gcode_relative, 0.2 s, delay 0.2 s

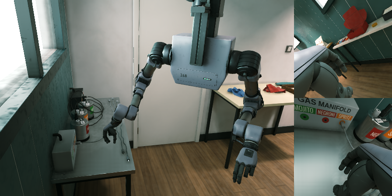R 196 -463 96, 11 24 -96, 0 -97 -24, 34, tips 15 22 125, 23 72 125, 5 72 125, -11 40 66, -27 38 60. L 290 283 201, 32 -1 -95, -94 14 -32, 34, tips 15 -23 124, 23 -72 125, 5 -72 125, -11 -40 66, -27 -38 60. Base. Camera 1137 242 878, -83 -41 -38, -45 89 3

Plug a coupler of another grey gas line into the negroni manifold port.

T1 G91 G1 X-2.4 Y25.8 Z-5.9 A-2.3 B0.7 C7.7 S34.2
T2 G91 G1 X0.0 Y0.0 Z0.0 A0.0 B0.0 C0.0 S34.3
